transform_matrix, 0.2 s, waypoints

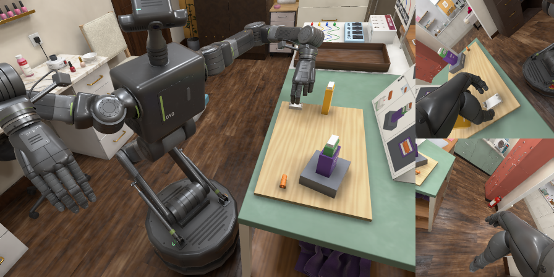R 304 -412 1094, 0 0 -100, 100 0 0, 96, tips 15 -12 123, 21 106 124, 4 106 125, -13 107 122, -28 104 102. L 345 390 904, 0 0 -100, -37 93 0, 46, tips 15 -16 125, 24 -78 125, 6 -77 125, -10 -40 66, -22 -39 60. Base. Camera 767 -435 1466, -59 49 -64, 70 70 -11
right matrix: 0.000 1.000 0.001 0.304 1.000 0.000 0.001 -0.412 0.001 0.001 -1.000 1.094; gripper: 0.096; thumb: 0.015 -0.012 0.123; index: 0.021 0.106 0.124; middle: 0.004 0.106 0.125; ring: -0.013 0.107 0.122; little: -0.028 0.104 0.102
left matrix: -0.928 -0.372 0.001 0.345 -0.372 0.928 -0.002 0.390 0.000 -0.002 -1.000 0.904; gripper: 0.046; thumb: 0.015 -0.016 0.125; index: 0.024 -0.078 0.125; middle: 0.006 -0.077 0.125; ring: -0.010 -0.040 0.066; little: -0.022 -0.039 0.060
base: 0.000 0.000 0.000

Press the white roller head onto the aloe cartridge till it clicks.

right matrix: 0.000 1.000 -0.001 0.304 1.000 0.000 0.001 -0.412 0.001 -0.001 -1.000 1.094
left matrix: -0.928 -0.372 0.000 0.346 -0.372 0.928 -0.002 0.389 0.001 -0.002 -1.000 0.888; gripper: 0.036; thumb: 0.015 -0.021 0.125; index: 0.024 -0.073 0.125; middle: 0.006 -0.072 0.125; little: -0.021 -0.039 0.060
